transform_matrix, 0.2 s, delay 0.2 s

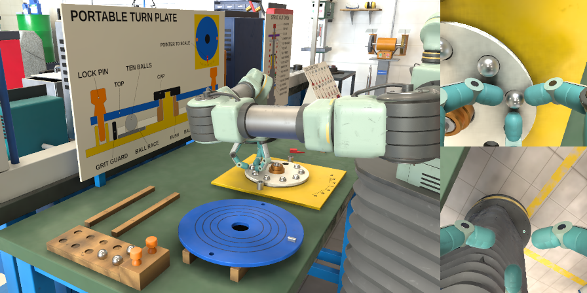R 342 -315 169, 0 0 -100, -83 -56 0, 40, tips 0 -28 133, 24 14 133, -24 13 133. L 536 147 25, 0 0 -100, 46 89 0, 24, tips 0 20 133, 17 -10 133, -17 -10 133. Base. Camera -299 743 424, 82 -48 -31, -50 -87 1
right matrix: 0.559 -0.829 -0.003 0.342 -0.829 -0.559 0.004 -0.315 -0.005 0.001 -1.000 0.169; gripper: 0.040; thumb: 0.000 -0.028 0.133; index: 0.024 0.014 0.133; middle: -0.024 0.013 0.133
left matrix: -0.888 0.460 -0.001 0.536 0.460 0.888 -0.003 0.147 -0.001 -0.003 -1.000 0.025; gripper: 0.024; thumb: 0.000 0.020 0.133; index: 0.017 -0.010 0.133; middle: -0.017 -0.010 0.133
base: 0.000 0.000 0.000

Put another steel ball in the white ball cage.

right matrix: 0.559 -0.829 -0.003 0.342 -0.829 -0.559 0.003 -0.315 -0.005 0.001 -1.000 0.169; thumb: 0.000 -0.029 0.132; middle: -0.025 0.014 0.133
left matrix: -0.888 0.460 -0.001 0.536 0.460 0.888 -0.003 0.148 -0.001 -0.003 -1.000 0.031
